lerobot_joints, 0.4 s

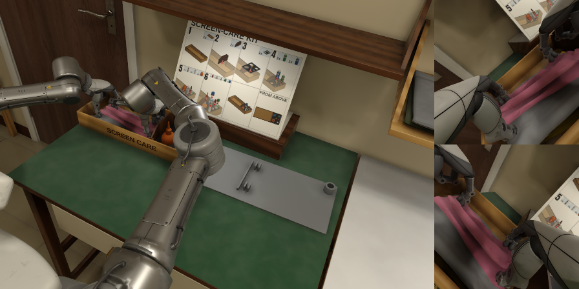R joints 99 21 -86 56 -108 60 -123, 765 97 28, 4 -1 -100, 99 12 4, 53, tips 13 15 133, 25 84 135, 7 85 135, -11 44 71. L joints 66 62 -60 96 61 -60 42, 773 289 28, 5 0 -100, -98 19 -5, 50, tips 13 -18 134, 26 -84 135, 7 -86 135, -11 -43 71. Torso joints 498. Base. Camera -63 -428 800, 72 24 -65, 39 -92 9
{"right_j1.pos": 98.8, "right_j2.pos": 21.0, "right_j3.pos": -86.0, "right_j4.pos": 56.1, "right_j5.pos": -107.7, "right_j6.pos": 60.0, "right_j7.pos": -123.2, "right_grip.pos": 51, "right_thumb_x.pos": 12.8, "right_thumb_y.pos": 14.8, "right_thumb_z.pos": 133.4, "right_index_x.pos": 25.5, "right_index_y.pos": 83.7, "right_index_z.pos": 135.4, "right_middle_x.pos": 6.8, "right_middle_y.pos": 84.8, "right_middle_z.pos": 134.9, "right_ring_x.pos": -10.8, "right_ring_y.pos": 43.8, "right_ring_z.pos": 71.3, "left_j1.pos": 66.4, "left_j2.pos": 61.5, "left_j3.pos": -59.9, "left_j4.pos": 95.7, "left_j5.pos": 60.6, "left_j6.pos": -60.4, "left_j7.pos": 41.8, "left_grip.pos": 49, "left_thumb_x.pos": 13.3, "left_thumb_y.pos": -18.4, "left_thumb_z.pos": 133.8, "left_index_x.pos": 25.6, "left_index_y.pos": -83.8, "left_index_z.pos": 135.3, "left_middle_x.pos": 6.8, "left_middle_y.pos": -86.1, "left_middle_z.pos": 134.8, "left_ring_x.pos": -10.8, "left_ring_y.pos": -43.3, "left_ring_z.pos": 71.4, "t1.pos": 498.3, "forward.pos": 0.0, "left.pos": 0.0, "turn_left.pos": 0.0}

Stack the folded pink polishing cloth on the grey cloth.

{"right_j1.pos": 98.7, "right_j2.pos": 21.1, "right_j3.pos": -86.1, "right_j4.pos": 56.4, "right_j5.pos": -107.9, "right_j6.pos": 59.9, "right_j7.pos": -123.0, "right_grip.pos": 47, "right_thumb_x.pos": 12.8, "right_thumb_y.pos": 18.7, "right_thumb_z.pos": 133.5, "right_index_x.pos": 25.5, "right_index_y.pos": 83.5, "right_index_z.pos": 135.4, "right_middle_x.pos": 6.8, "right_middle_y.pos": 85.3, "right_middle_z.pos": 134.9, "right_ring_x.pos": -10.8, "right_ring_y.pos": 43.8, "right_ring_z.pos": 70.3, "left_j1.pos": 66.5, "left_j2.pos": 61.3, "left_j3.pos": -59.9, "left_j4.pos": 95.3, "left_j5.pos": 60.8, "left_j6.pos": -60.4, "left_j7.pos": 41.6, "left_grip.pos": 50, "left_thumb_x.pos": 13.4, "left_thumb_y.pos": -16.9, "left_thumb_z.pos": 134.6, "left_index_x.pos": 25.5, "left_index_y.pos": -83.5, "left_index_z.pos": 135.4, "left_middle_x.pos": 6.8, "left_middle_y.pos": -86.6, "left_middle_z.pos": 135.8, "left_ring_x.pos": -10.8, "left_ring_y.pos": -43.3, "left_ring_z.pos": 70.9, "t1.pos": 498.0, "forward.pos": 0.1, "left.pos": 0.0, "turn_left.pos": 0.0}
